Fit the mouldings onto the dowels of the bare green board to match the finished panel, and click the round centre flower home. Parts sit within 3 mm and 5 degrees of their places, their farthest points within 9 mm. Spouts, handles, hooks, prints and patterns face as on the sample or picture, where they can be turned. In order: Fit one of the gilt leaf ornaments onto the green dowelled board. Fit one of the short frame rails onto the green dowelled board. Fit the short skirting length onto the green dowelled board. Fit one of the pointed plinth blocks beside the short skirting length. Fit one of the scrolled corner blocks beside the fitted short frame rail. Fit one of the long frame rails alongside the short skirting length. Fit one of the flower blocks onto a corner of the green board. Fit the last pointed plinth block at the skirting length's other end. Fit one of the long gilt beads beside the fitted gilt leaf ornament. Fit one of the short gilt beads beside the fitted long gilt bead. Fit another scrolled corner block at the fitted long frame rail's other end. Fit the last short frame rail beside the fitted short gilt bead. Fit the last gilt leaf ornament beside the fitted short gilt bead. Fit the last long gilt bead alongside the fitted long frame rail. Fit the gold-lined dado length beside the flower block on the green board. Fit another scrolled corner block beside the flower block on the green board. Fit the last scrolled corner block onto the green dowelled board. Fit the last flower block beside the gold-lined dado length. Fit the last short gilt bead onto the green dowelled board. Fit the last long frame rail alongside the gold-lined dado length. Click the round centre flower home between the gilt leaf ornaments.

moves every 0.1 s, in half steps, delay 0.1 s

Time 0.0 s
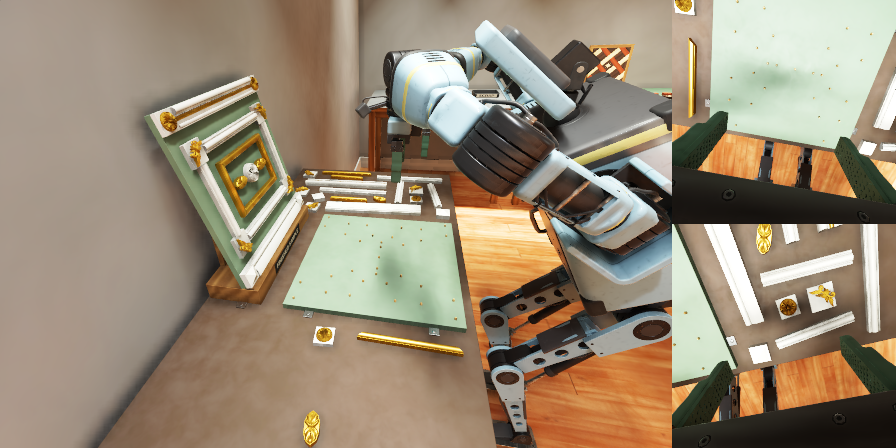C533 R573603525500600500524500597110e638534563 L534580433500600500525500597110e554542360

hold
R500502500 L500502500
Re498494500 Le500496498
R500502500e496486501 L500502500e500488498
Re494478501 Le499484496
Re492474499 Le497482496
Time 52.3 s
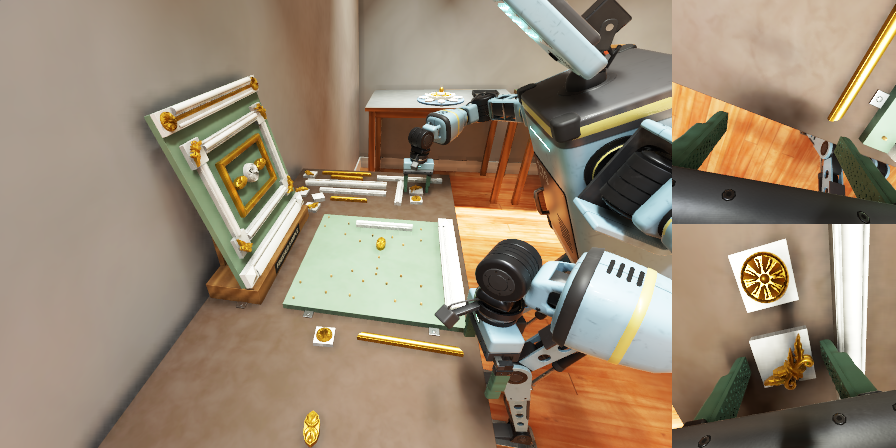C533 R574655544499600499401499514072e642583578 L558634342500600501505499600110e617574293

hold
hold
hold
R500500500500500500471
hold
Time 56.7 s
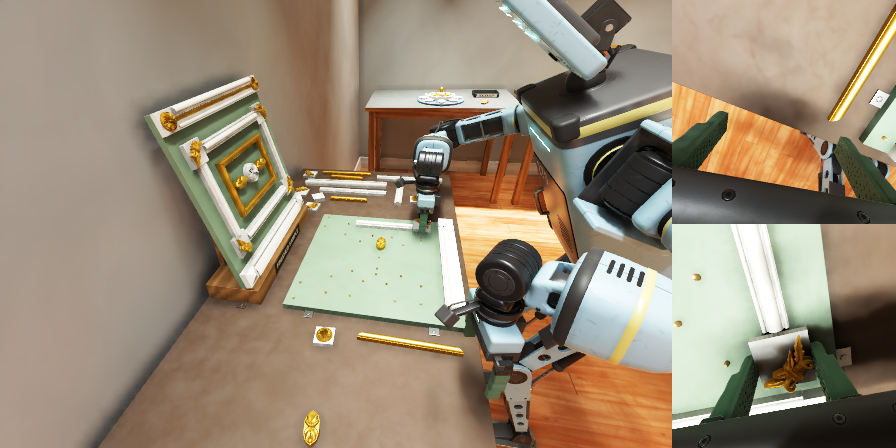C533 R563649472497600501519500598053e595598543 L558634342500600501505499600110e617574293

R500508500
R500510500
R500510500
R500514502500502500500
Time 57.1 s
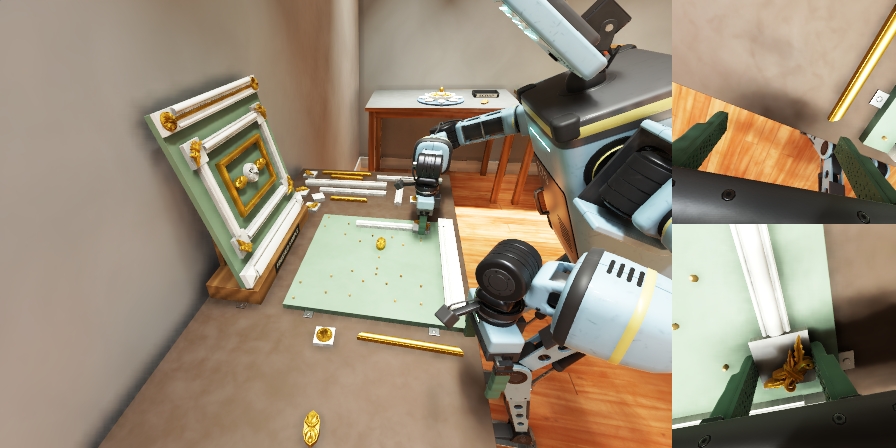C533 R563650472497600501519500598053e595599543 L558634342500600501505499600110e617574293

R500518502
R500518502
hold
hold
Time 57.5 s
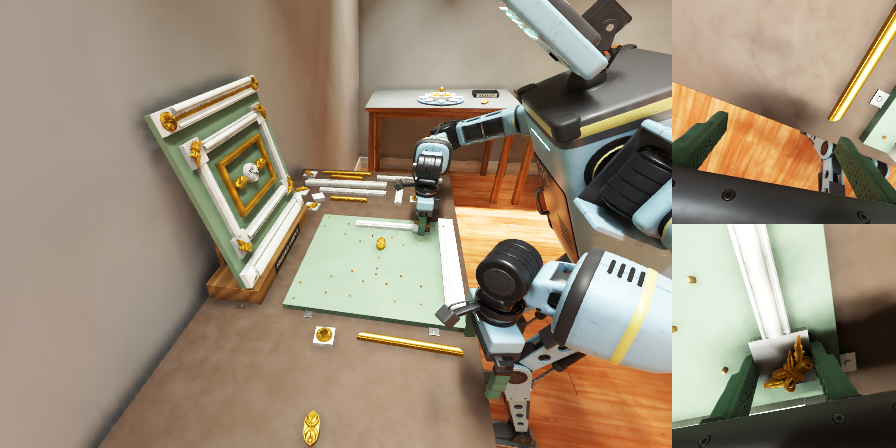C533 R563651472497600500520501598053e596599543 L558634342500600501505499600110e617574293

R502508500
R502502500500500500519
R500500500
hold
R500498500
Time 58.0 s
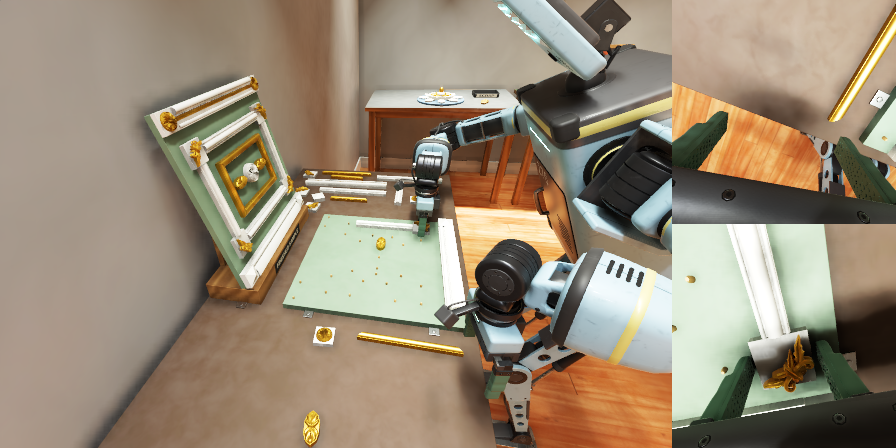C533 R563651472497600500520501598071e596599543 L558635342500600501505499600110e617575293

hold
R500488500
R500478500
R500466500
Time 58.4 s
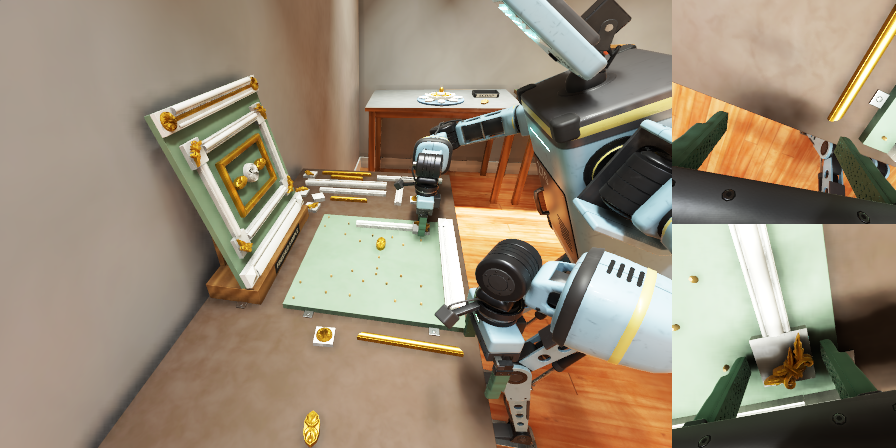C533 R563649472497600500520501598072e596599543 L558634342500600501505499600110e617574293

R501460504500500500472e493474505
R502460516
R504464534
R505472556
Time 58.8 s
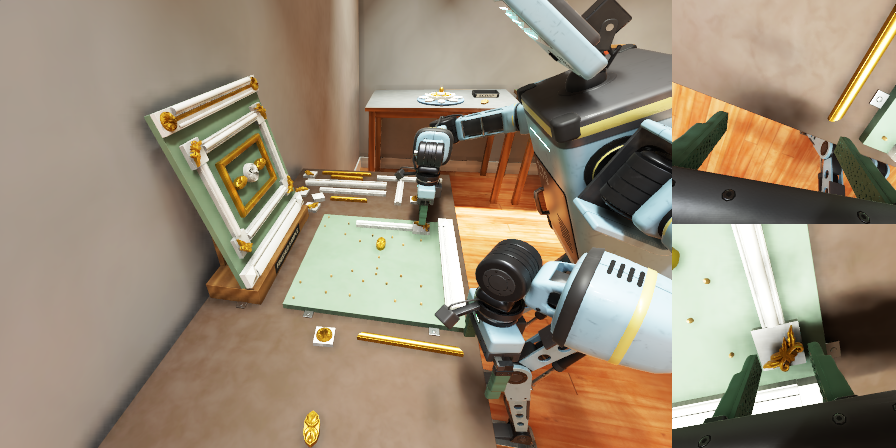C533 R563642474497600500520501598049e595594545 L558634342500600501505499600110e617574293

R508478576
R511484595
R510486608
R511492614e578474568
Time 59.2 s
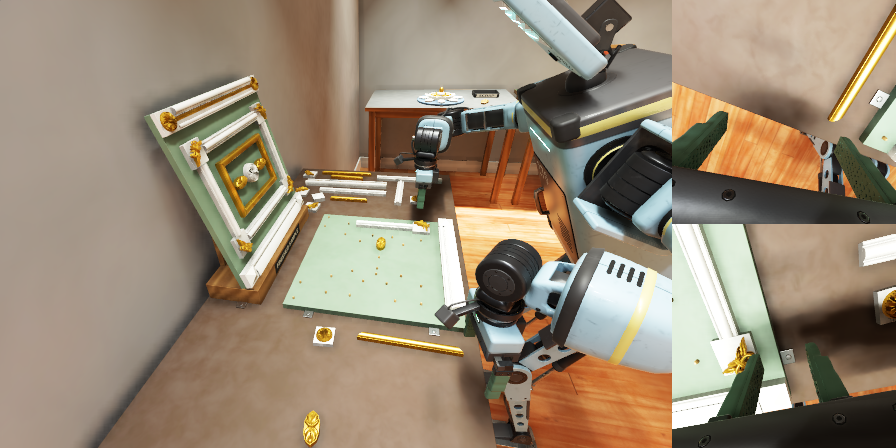C533 R565636492497600500520501598044e604590557 L558634342500600501505499600110e617574293

R513494613e581472562
R513496613e580474552
R513498613e579476544
R511500614
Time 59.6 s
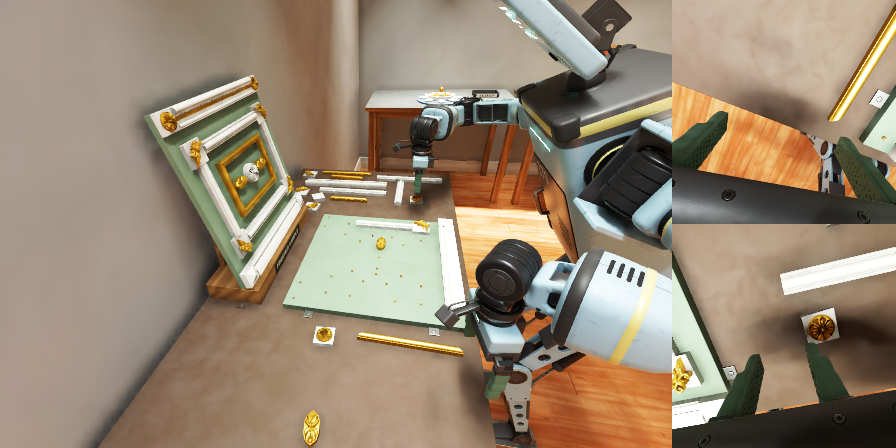C533 R567635517498600500520500598044e622585571 L558635342500600501505499600110e617574293

R511502614502500498500
R511504614
R511506614
R513506613500500500500
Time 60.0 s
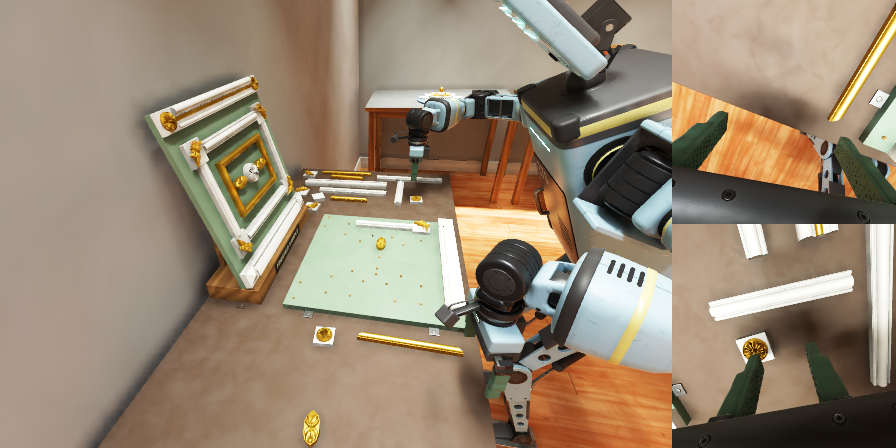C533 R569636542499600501520500598044e637581577 L558634342500600501505499600110e617574293

R513508609
R511518599
R507526584
R504534564e508498501
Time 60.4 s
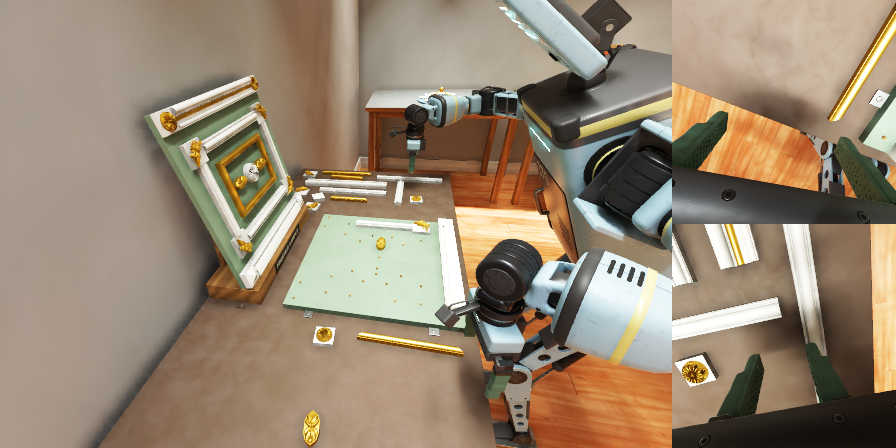C533 R571639565499600500520500598044e647578580 L558634342500600501505499600110e617574293

R504540544e502502500
R503542522e498508498
R503540506e496510499
R500524500
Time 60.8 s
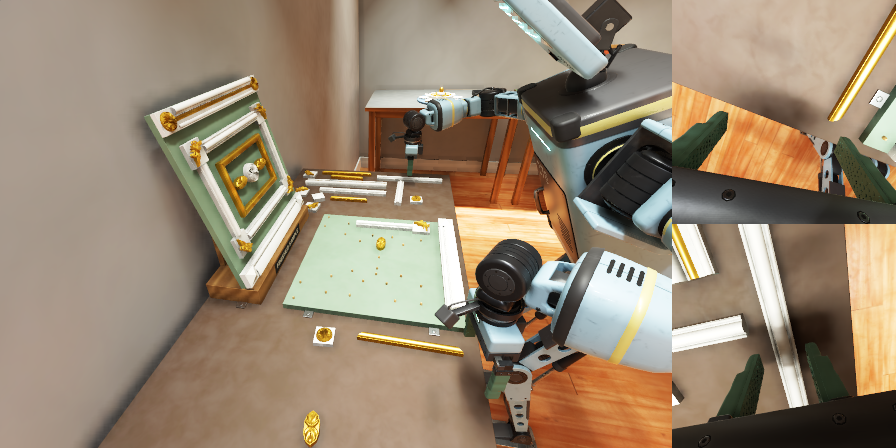C533 R572648573499600500520500598044e649579580 L558634342500600501505499600110e617574293

hold
hold
hold
R500502500
R500504498
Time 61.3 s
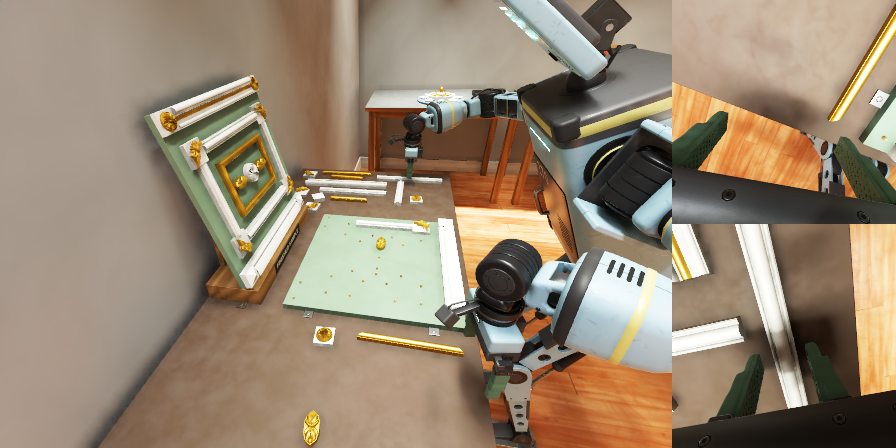C533 R572650572499600500520500598044e649580580 L558634342500600501505499600110e617574293

R500508498
R500510498
R500512500
R500510500
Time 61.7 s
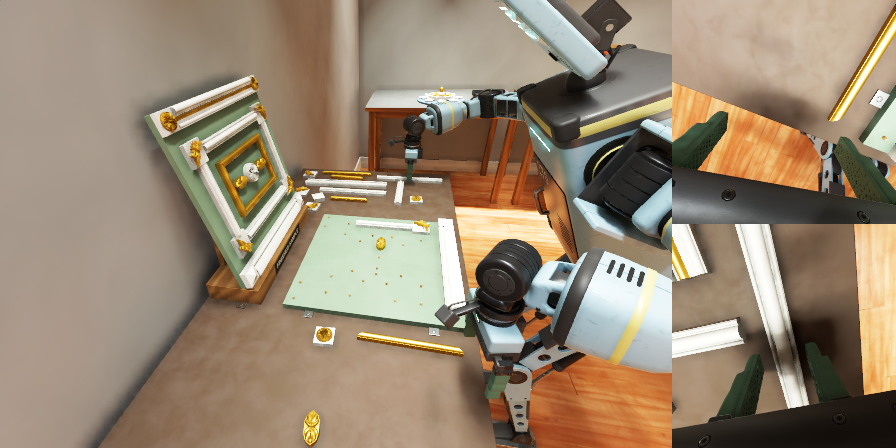C533 R572651572499600500520500598044e648580580 L558634342500600501505499600110e617574293

R500510500
R500510500
R500510500
R500510500
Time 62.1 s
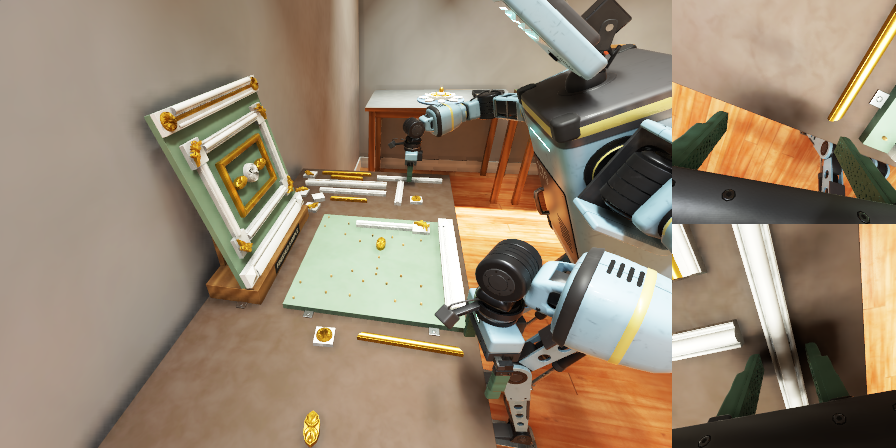C533 R572653572499600500520500598044e648581579 L558634342500600501505499600110e617574293

R500510500
hold
R500502500
hold
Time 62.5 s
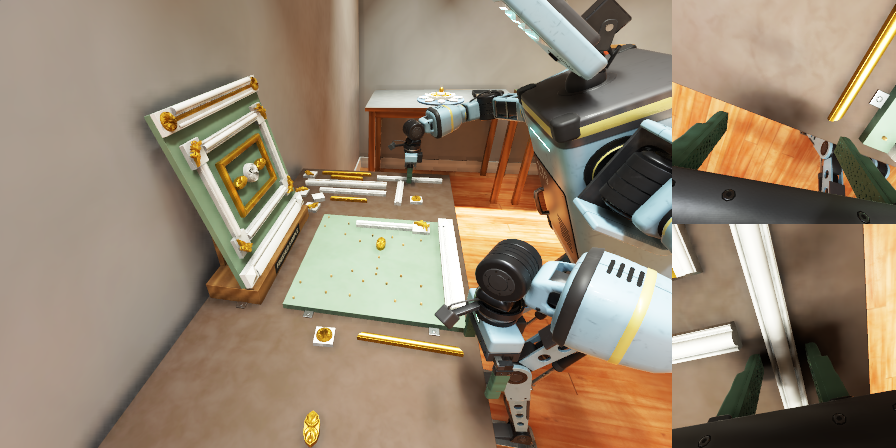C533 R572655572499600500520500598044e648582579 L558634342500600501505499600110e617574293

hold
R500500500500500498471
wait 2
R500500500
hold
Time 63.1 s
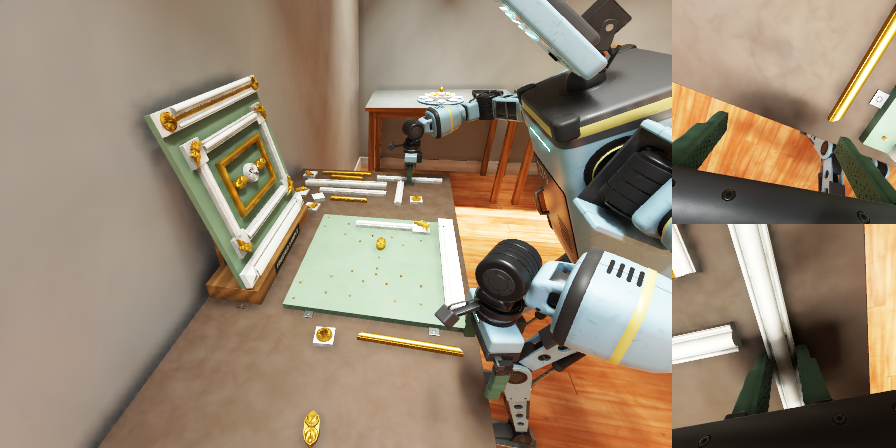C533 R572655572500600500520500598025e647582579 L558634342500600501505499600110e617574293

hold
R500492500
R500478502500500502500
R500462502
R500450500
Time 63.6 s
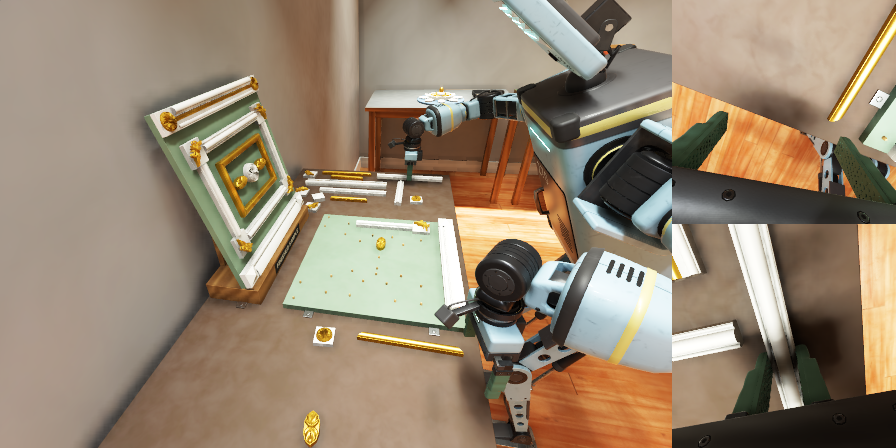C533 R572652572499600500520500598025e648581579 L558634342500600501505499600110e617574293

R499446490500498500500
R497450476500492500500
R494460454500486500500
R489470433500478500500
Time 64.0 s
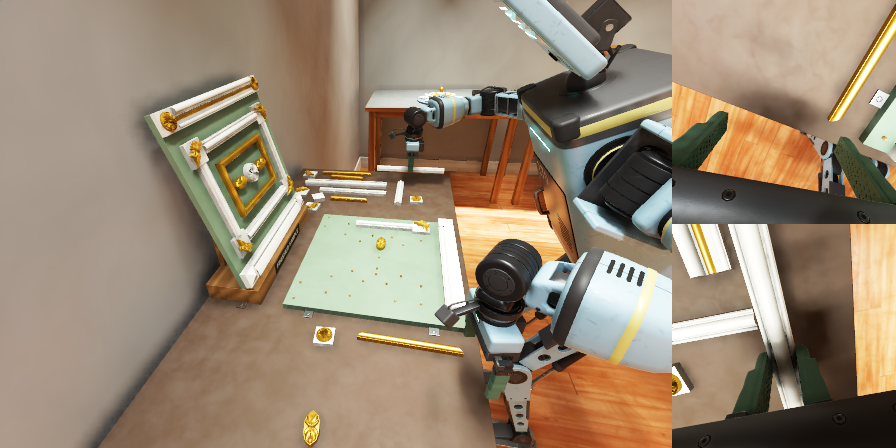C533 R572641569499600501516500599025e649578580 L558634342500600501505499600110e617574293

R486478411500472498500
R486482395500466498500e455502492
R485488385500464500500
R482490383498462500500
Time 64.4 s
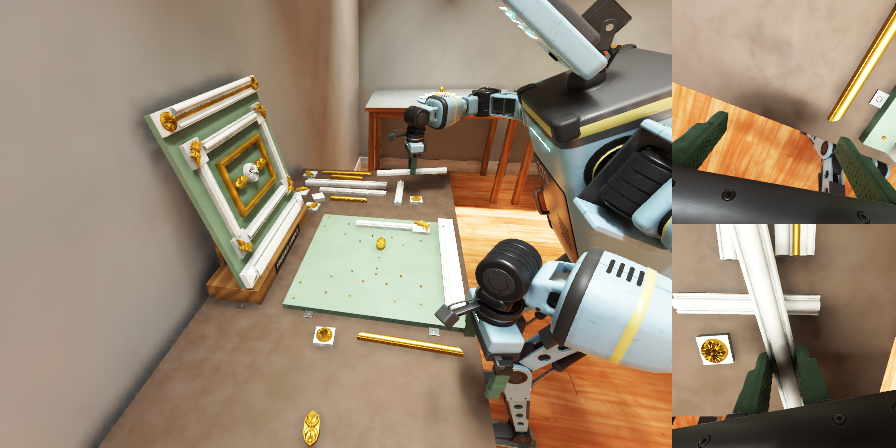C533 R569636549499600501493499600025e643579579 L558634342500600501505499600110e617574293

R484494383498462500500
R482494383500464500500
R483496385500464500500
R483496385500462500500e418512459
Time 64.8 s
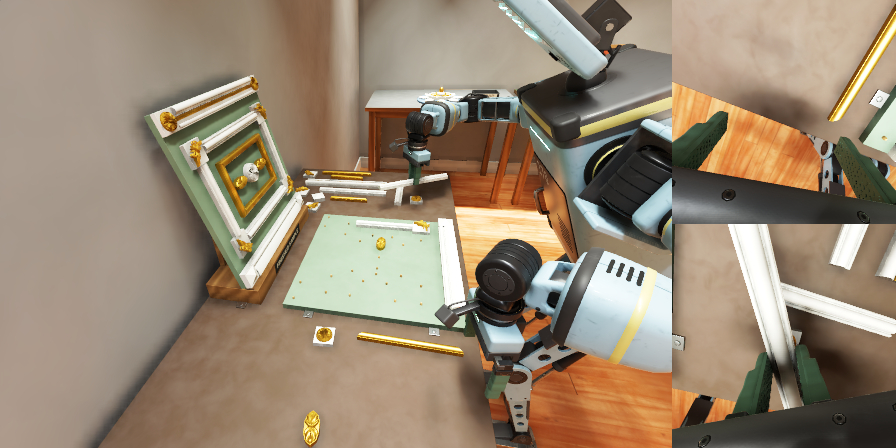C533 R566635523499600501466499594025e628583574 L558634342500600500505500600110e617574293

R484496383498462500500e415508451
R484498383498464500500e416512443
R484500383500464500500e417514434
R483502385500462500500e420512426
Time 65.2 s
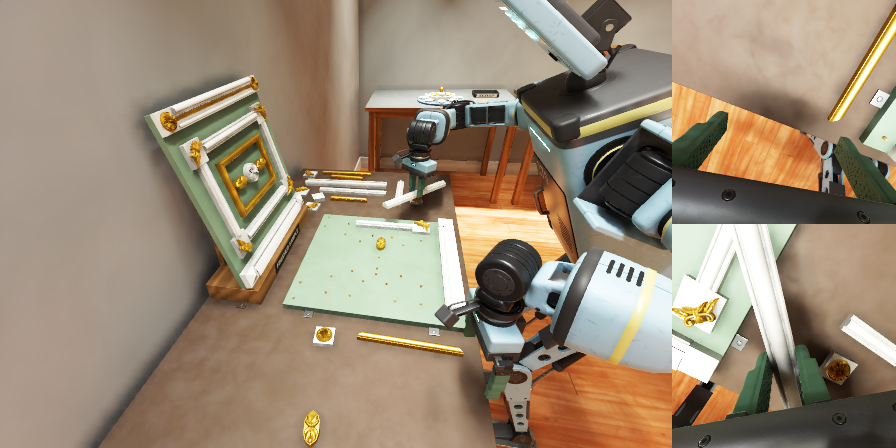C533 R563634498499600500441499581025e610586563 L558634342500600500505500600110e617574293

R483504385500462500500e425510421
R484504383500464500500e428508415
R484504383498464500500e435506410
R482506383498462500500e443504405
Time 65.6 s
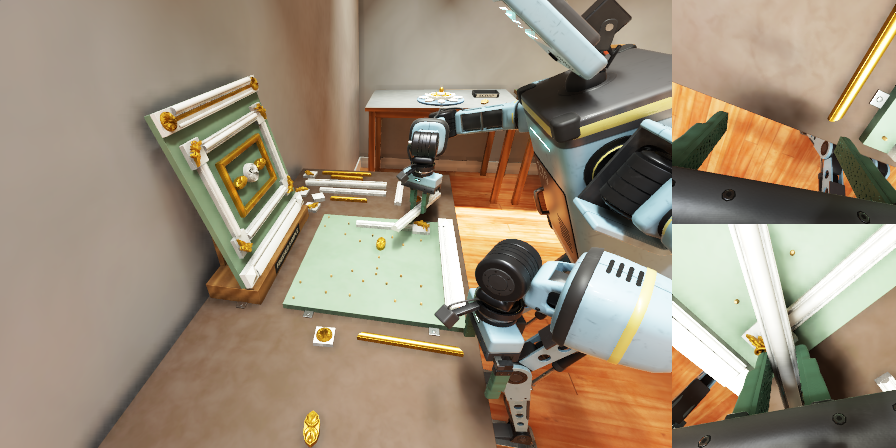C533 R560635472499600501421499561025e593588546 L558635342500600500505500600110e617574293

R483508385500462500500e449502402
R484508383500464500500e456500397
R485510391498466502500e467500402
R485514405498470502500e476500412
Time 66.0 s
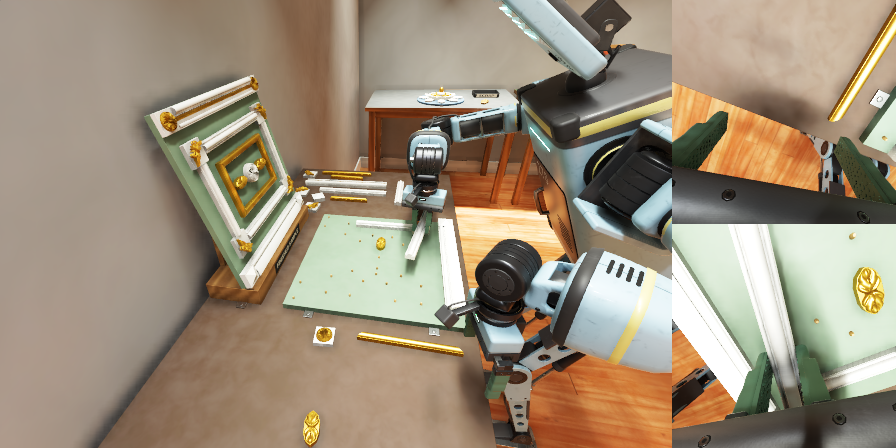C533 R556637447499600501407499536025e582588524 L558634342500600501505499600110e617574293

R490522425498476500500
R493524446500482500500
R496526468500490500500
R498528486
